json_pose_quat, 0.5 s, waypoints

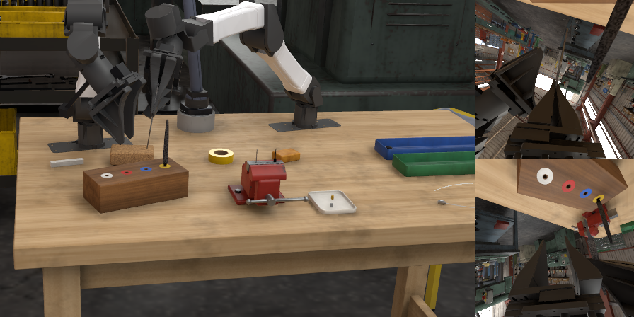R 438 -331 154, 48 49 -73, -71 70 1, 36. L 419 -264 193, 84 -45 -30, 42 89 -14, 1. Camera 1861 -760 678, -84 40 -35, 41 91 6
{"right": {"position": [0.438, -0.331, 0.154], "rotation": [0.338, -0.358, 0.858, 0.145], "gripper": 0.036}, "left": {"position": [0.419, -0.264, 0.193], "rotation": [0.563, 0.135, 0.794, -0.187], "gripper": 0.001}}

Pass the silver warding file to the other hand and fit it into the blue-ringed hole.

{"right": {"position": [0.434, -0.368, 0.132], "rotation": [0.299, -0.352, 0.881, 0.101]}, "left": {"position": [0.399, -0.272, 0.178], "rotation": [0.578, 0.145, 0.788, -0.158], "gripper": 0.000}}
